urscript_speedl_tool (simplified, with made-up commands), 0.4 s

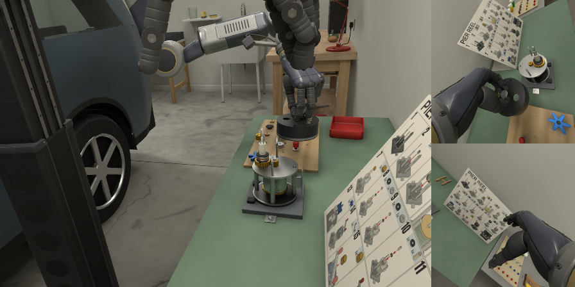R 1 40 257, 0 100 0, 100 0 -8, 96, tips 15 -12 123, 21 106 124, 4 106 125, -13 107 122, -28 104 102. L 177 270 727, -1 100 0, -32 0 95, 14, tips 15 -32 124, 24 -60 125, 6 -60 125, -10 -42 56, -22 -42 51. Base. Camera 1288, -3 42 91, 100 8 0

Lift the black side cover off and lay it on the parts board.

right: speedl(in_tool([0.000, 0.000, 0.000, 0.00, 0.00, 0.00]), a=5)
right: rq_move(0)
right: set_thumb([0.000, 0.000, 0.000])
right: set_index([0.000, 0.000, 0.000])
right: set_middle([0.000, 0.000, 0.000])
right: set_ring([0.000, 0.000, 0.000])
right: set_little([0.000, 0.000, 0.000])
left: speedl(in_tool([-0.071, 0.053, 0.174, 0.01, -0.02, 0.09]), a=5)
left: rq_move(255)
left: set_thumb([0.000, 0.000, 0.000])
left: set_index([0.000, 0.000, 0.000])
left: set_middle([0.000, 0.000, 0.000])
left: set_ring([0.000, 0.000, 0.000])
left: set_little([0.000, 0.000, 0.000])
set_base([0.000, 0.000, 0.000])
